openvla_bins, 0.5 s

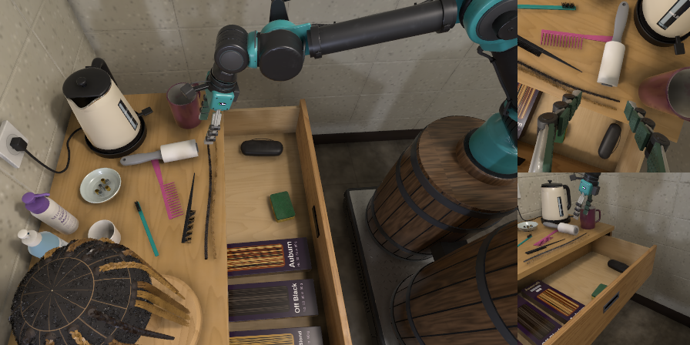R -142 -124 870, -34 52 78, -25 -85 47, 73. Camera 1021, 1 -49 -87

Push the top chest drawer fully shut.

221 116 117 130 132 126 40
